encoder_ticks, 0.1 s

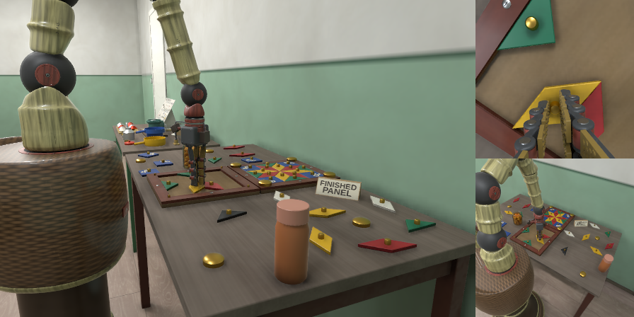R joints -22 10 40 114 0 16 53, 397 148 47, 0 0 -100, 51 86 0, 12. Torso joints 308. Base. Camera 465 -935 371, 6 97 -23, 100 -6 0
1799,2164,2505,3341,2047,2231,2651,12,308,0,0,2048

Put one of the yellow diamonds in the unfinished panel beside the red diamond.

1799,2169,2508,3338,2046,2227,2652,23,308,0,0,2048
